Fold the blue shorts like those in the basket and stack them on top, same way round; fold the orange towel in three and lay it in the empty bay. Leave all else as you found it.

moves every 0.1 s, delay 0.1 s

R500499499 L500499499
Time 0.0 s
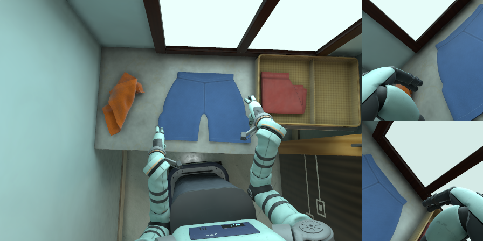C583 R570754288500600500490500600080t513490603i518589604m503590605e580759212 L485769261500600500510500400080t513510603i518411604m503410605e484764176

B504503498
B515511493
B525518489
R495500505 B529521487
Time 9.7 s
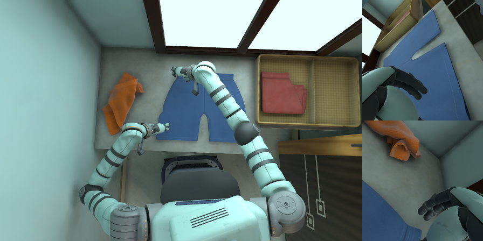C583 R506797334500600500411500546047t513510605i518569606m503570605e567750265 L482799272499600499408499462048t512491604i518431605m504430605e416765208

R496505499e496495500 L499500499
L498505498499500499500
L500501499
hold
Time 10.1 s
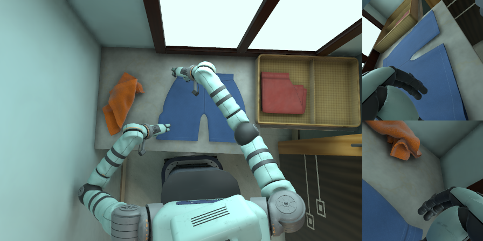C583 R505798335500600499411500546047t513510605i518569606m503570605e566749265 L482799272500600499407499462048t512491604i518431605m504430605e416765208

L500499499
hold
Le514513495
Le529524488
R501498498 Le536526487
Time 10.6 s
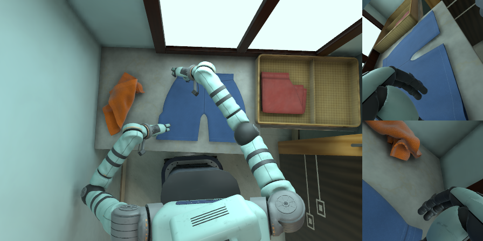C583 R505799335500600499411500546047t513510605i518569606m503570605e566749265 L481800272500600499407500462048t512491604i518431605m504430605e422770205

Le538523489
Le539521492
Le528513496
hold
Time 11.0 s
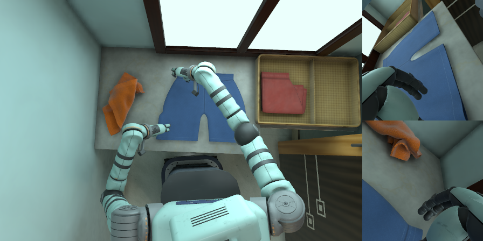C583 R505798334500600499411500546047t513510605i518569606m503570605e566749265 L482799272500600499407500462048t512491604i518431605m504430605e437779201

hold
hold
hold
R501502499 L501502499
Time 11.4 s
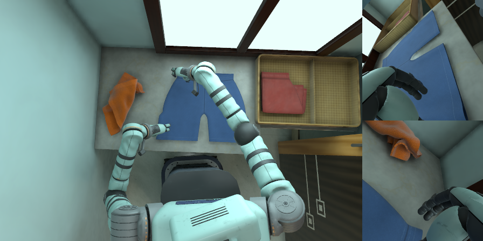C583 R505798334500600499411500546047t513510605i518569606m503570605e566749265 L481799272500600499407499462048t512491604i518431605m504430605e437779201

R500506499 L501505500
R499510499 L501509500
R499512499 L501512500501500500500
R499513499 L501513499
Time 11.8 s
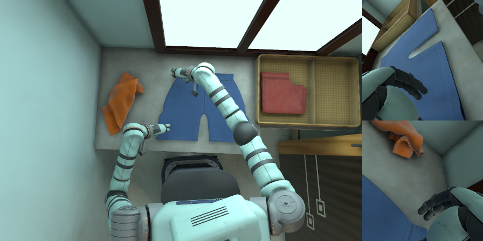C583 R504803335500600499411500546047t513510605i518569606m503570605e564748265 L482804272500600499407500462048t512491604i518431605m504430605e439780200

R498513499501500500500 L501512499
R499511499 L501509500501500500500e508503497
R500507499 L501506500e507503498
R501502499 L501503499e503501500
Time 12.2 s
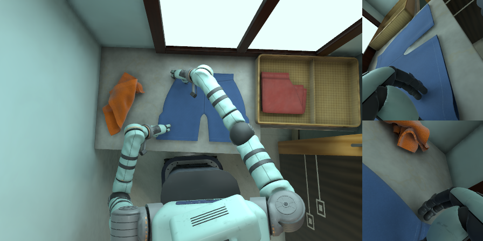C583 R503809335500600500411500546047t513510605i518569606m503570605e561746265 L482809273500600500407500462048t512491604i518431605m504430605e442781198

Le501500501
R501498498
hold
hold
R501500499
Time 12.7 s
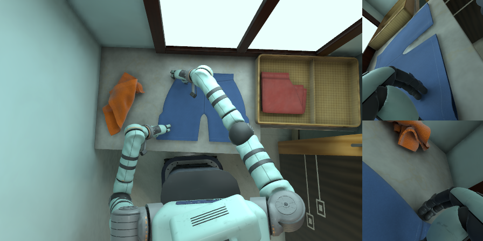C583 R503809335500600500411500546047t513510605i518569606m503570605e560745265 L482809272500600500407500462048t512491604i518431605m504430605e442781197

R501501499 L501500500
R501501498 L500501500
L500502499
hold
